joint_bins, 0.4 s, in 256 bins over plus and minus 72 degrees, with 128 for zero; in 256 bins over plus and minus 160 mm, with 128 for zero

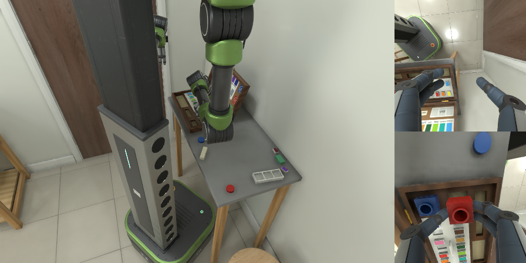R joints -52 -10 106 -35 -87 -97, 331 19 875, -2 10 -100, -87 50 7, 38, tips 0 -27 144, 12 28 146, -12 28 146. L joints 24 -7 131 -16 -87 -159, 399 395 1042, 0 0 -100, 66 75 0, 59, tips 0 39 146, 12 -38 147, -12 -37 147. Torso joints 738. Base. Camera -489 -590 1700, 57 46 -68, 64 -77 2

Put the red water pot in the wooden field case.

128 128 127 128 129 129 47 128 128 128 128 128 128 128 128 128 128 128 128 128 128 128 121 128 128 128 128 128 128 128 128 128 128 128 128 128
